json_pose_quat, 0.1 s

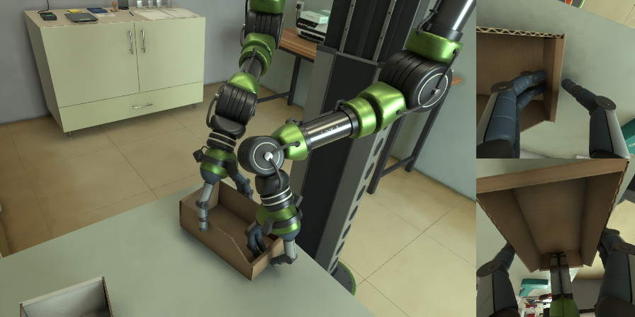R 418 -28 72, -1 24 -97, -100 5 2, 119, tips 0 -69 146, 12 68 147, -12 68 147. L 422 100 27, 0 -6 -100, 3 100 -6, 22, tips 0 18 144, 12 -22 145, -12 -21 145. Base. Camera 861 321 592, -67 -49 -56, -64 76 9
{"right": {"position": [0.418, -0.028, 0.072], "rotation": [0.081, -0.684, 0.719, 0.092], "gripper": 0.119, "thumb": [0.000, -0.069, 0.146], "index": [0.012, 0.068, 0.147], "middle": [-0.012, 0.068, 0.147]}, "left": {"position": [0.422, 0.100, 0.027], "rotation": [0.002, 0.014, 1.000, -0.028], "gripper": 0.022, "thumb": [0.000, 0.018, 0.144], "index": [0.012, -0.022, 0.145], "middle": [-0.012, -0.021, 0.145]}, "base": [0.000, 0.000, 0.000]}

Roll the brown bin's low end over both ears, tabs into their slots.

{"right": {"position": [0.418, -0.029, 0.072], "rotation": [0.086, -0.685, 0.718, 0.086], "gripper": 0.105, "thumb": [0.000, -0.041, 0.150], "index": [0.012, 0.043, 0.151], "middle": [-0.012, 0.040, 0.151]}, "left": {"position": [0.420, 0.105, 0.023], "rotation": [-0.003, 0.009, 0.997, -0.077], "gripper": 0.020, "index": [0.012, -0.020, 0.145], "middle": [-0.012, -0.019, 0.145]}}
